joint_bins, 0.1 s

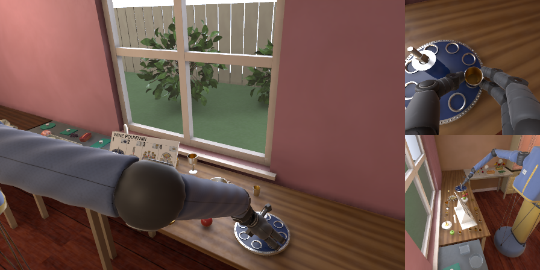R joints 81 81 -119 86 -20 -21 -152, 718 -871 61, 53 -30 -79, -47 -88 3, 28, tips 0 -26 176, 15 26 178, -15 25 178. Torso joints 868. Base. Camera -64 -1069 898, 75 49 -44, 53 -85 -4

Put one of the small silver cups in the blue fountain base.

127 128 128 127 129 128 128 42 128 128 128 128 128 128 128 128 128 128 128 128 128
